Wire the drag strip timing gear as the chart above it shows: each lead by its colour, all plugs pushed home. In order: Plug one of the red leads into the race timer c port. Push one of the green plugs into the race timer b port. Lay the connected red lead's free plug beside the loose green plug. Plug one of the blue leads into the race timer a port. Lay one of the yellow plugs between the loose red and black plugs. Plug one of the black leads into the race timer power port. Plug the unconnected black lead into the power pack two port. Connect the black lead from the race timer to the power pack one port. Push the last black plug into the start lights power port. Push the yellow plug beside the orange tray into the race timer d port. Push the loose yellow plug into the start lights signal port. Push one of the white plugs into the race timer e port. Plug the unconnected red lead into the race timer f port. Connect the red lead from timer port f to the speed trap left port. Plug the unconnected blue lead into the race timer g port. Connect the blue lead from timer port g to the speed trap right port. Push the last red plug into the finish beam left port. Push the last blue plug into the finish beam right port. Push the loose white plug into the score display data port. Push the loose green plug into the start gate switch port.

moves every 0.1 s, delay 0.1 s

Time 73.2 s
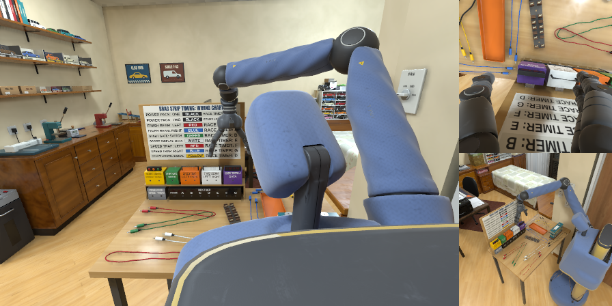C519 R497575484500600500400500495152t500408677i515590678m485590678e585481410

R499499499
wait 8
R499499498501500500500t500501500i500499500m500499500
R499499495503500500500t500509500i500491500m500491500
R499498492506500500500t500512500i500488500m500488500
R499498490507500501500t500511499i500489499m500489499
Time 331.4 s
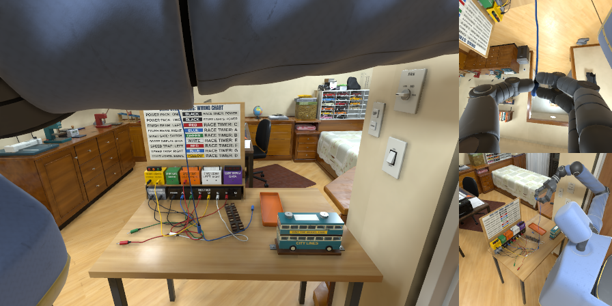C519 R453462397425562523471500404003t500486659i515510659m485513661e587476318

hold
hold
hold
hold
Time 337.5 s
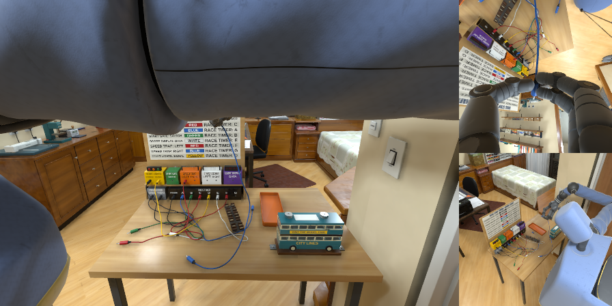C519 R491528405450579536440499420002t500486659i515510659m485513661e589493287

R523549529492517493500e500495520
R516551531491517494500
R510551534491517495500
R505550536491517496500
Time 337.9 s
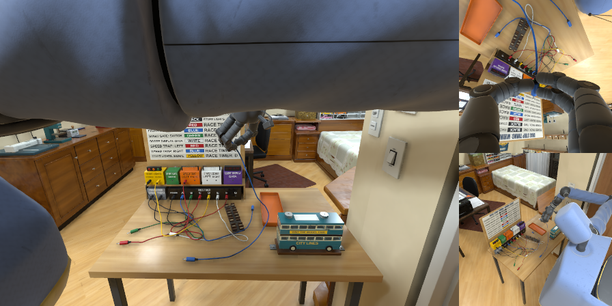C519 R501550418464586535423494436002t500486659i515510659m485513661e589491295

R502551537490517497500
R500551537490517497500e492495554
R500551537490517498500e490497555
R500550537490516499500e488499553
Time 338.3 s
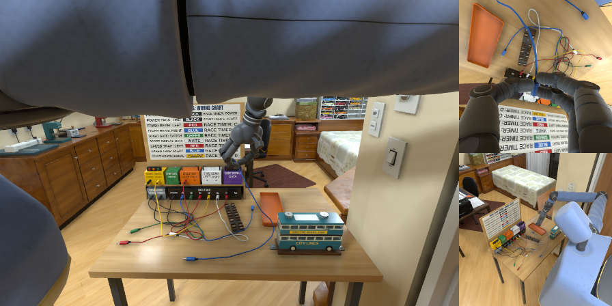C519 R503573433474592528410488458002t500486659i515510659m485513661e588489318

R501551537491515500500
R500551537492515500500
R499550535492513500500
R498544530494510501500
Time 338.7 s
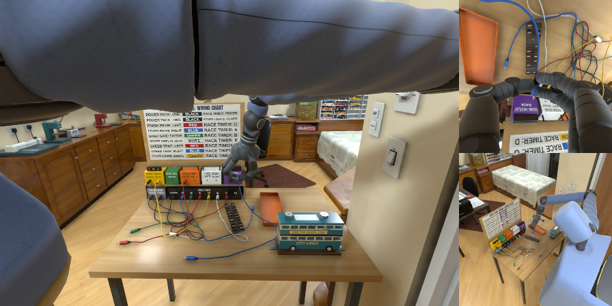C519 R504596449478596519404482480002t500486659i515510659m485513661e582490341

R497541525496508501500e485510533
R496538521498506500500
R494536521499505499500
R493537519498504499500
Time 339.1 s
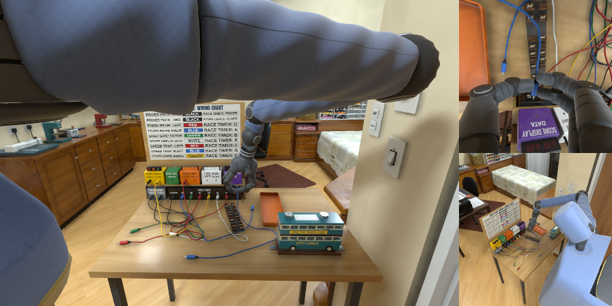C519 R504614460479597515402480491002t500486659i515510659m485513661e575495356

R493538519
R494531515499502500500
R496522511
R497510505
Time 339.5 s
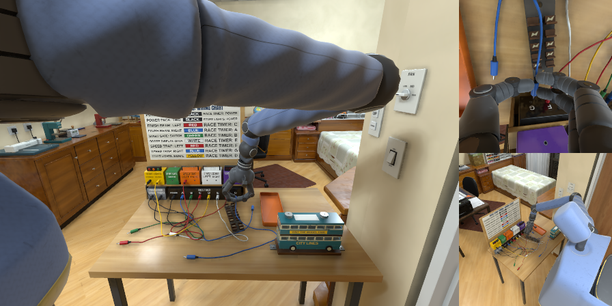C519 R502629467480597512402480496002t500486659i515510659m485513661e569501368

hold
hold
hold
hold
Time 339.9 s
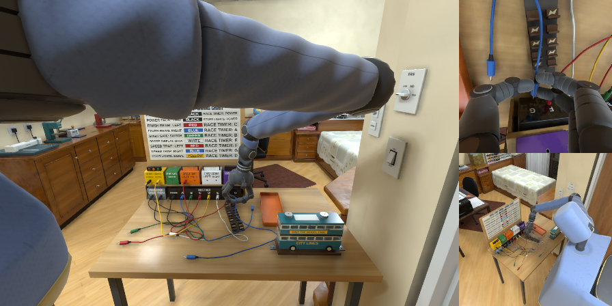C519 R502631468480597513402480496002t500486659i515510659m485513661e568503369

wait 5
R500498500
hold
hold
hold
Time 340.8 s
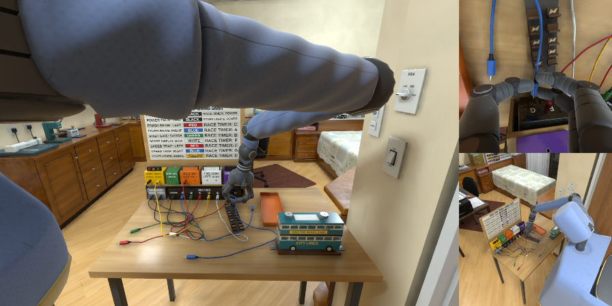C519 R502631468480597513402480496002t500486659i515510659m485513661e568503369

R499500503499500500500t500515490i500489494m500486492e495500507
R500502507498501500500e491499514
R500502510498501500500t500516490i500488494e490501515
R499502510498500500500
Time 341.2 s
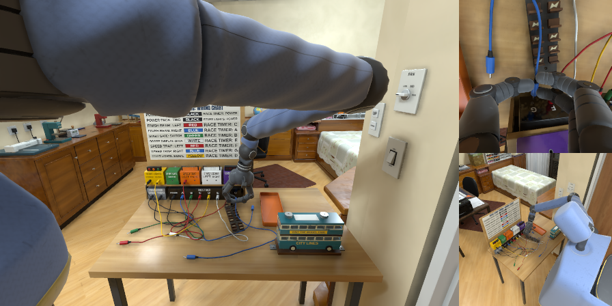C519 R502632470480597511402480497002t500486659i515510659m485513661e566502372

R499500509
R500500507499500499500m500485492
R499499506
R499498505
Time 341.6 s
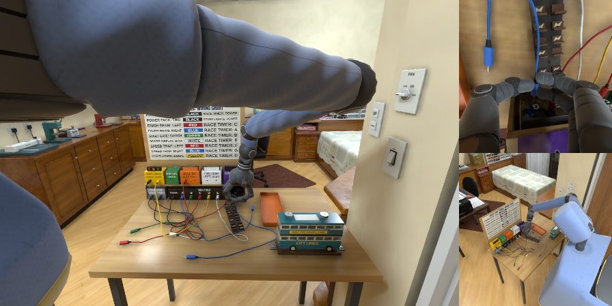C519 R502633474480598509402480497002t500486660i515509660m485513661e563503376

R500498503
hold
hold
R499497504
R499497506
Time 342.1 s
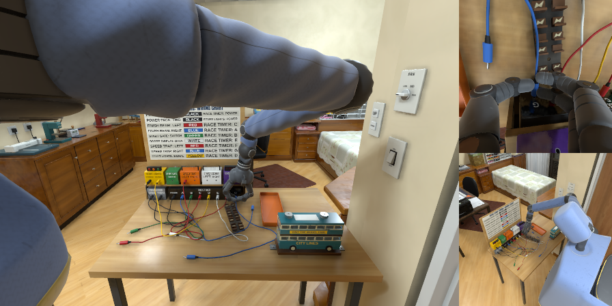C519 R502633475480598509402480497002t500486659i515509660m485513661e562503377

R500497507
R500496508
R499496510
R499497511
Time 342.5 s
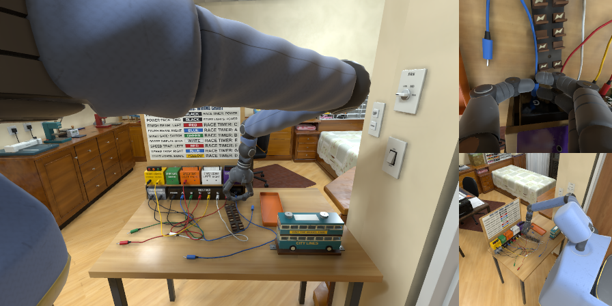C519 R502633477480598508402480497002t500487660i515509660m485513661e561503379

hold
hold
R500497503
R500498500i500488493
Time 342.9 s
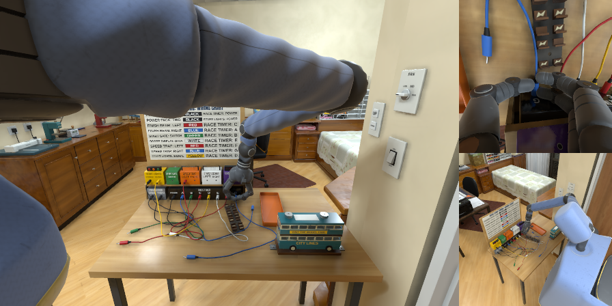C519 R502633478480598508402480497002t500487660i515510660m485513661e561503380

R500498498t500510492i500493495m500490494
R499498497t500499496i500504498m500501497
Rt500492500i500511500m500508499
Rt500491500i500512501m500509500
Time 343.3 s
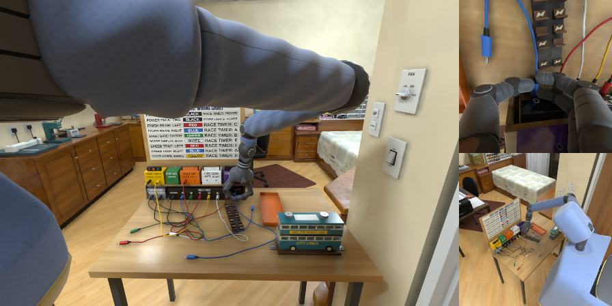C519 R502633478480598509402480497003t500486659i515510659m485513661e562503379

R500498498t500491501m500508500
Rt500496500i500504500m500503500
Rt500499500i500501500
Rt500501500
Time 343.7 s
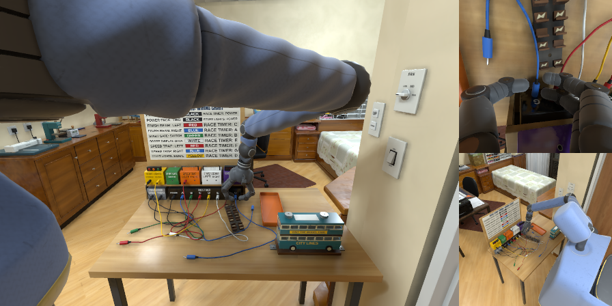C519 R502633477480598509402480497022t500477659i515521660m485521660e562503378

R499497498
R500490494
R501482490t500504500i500496500m500496500
R499476484501497500500t500503499i500497499m500498499
R495474478501492499500t500503500i500497500m500497500
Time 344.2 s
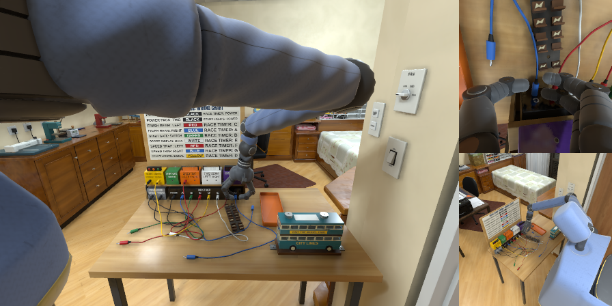C519 R503629475480598509402480497020t500478659i515521660m485521660e564502376

R488474467502485499500t500503498i500497499m500497499e513487482
R480475459504479498500t500507496i500494497m500494497e514488480
R477484450505474498500t500501500i500499500m500499500e515493477
R475493445505472499500t500503499i500497499m500497499e514496477
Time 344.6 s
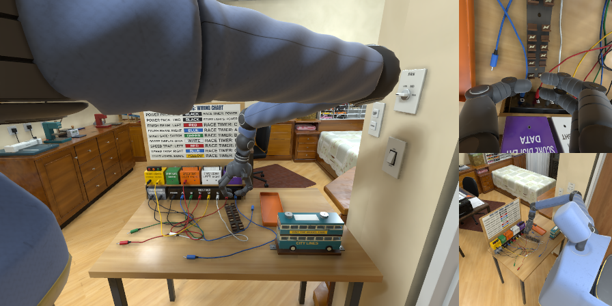C519 R498619462480598510404483477011t500483657i515516659m485516659e570497367

R475499442505471499500t500496503i500503502m500503502
R474499443506470500500
R474500442506470501500
R474499443506470502500m500501501
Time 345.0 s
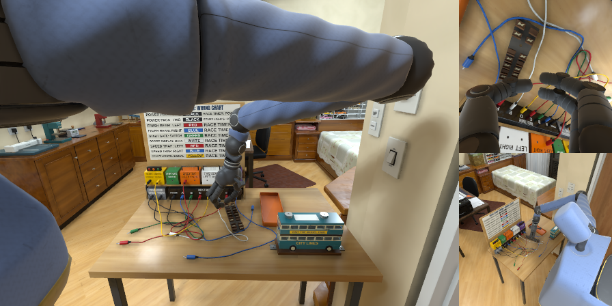C519 R487618439479597510422489438012t500482658i515517659m485516659e575496357

R475499443505471503500e511501475
R475500444505471503500e509501478
R475499444505471504500e508501478
R477500447504472504500e507503481
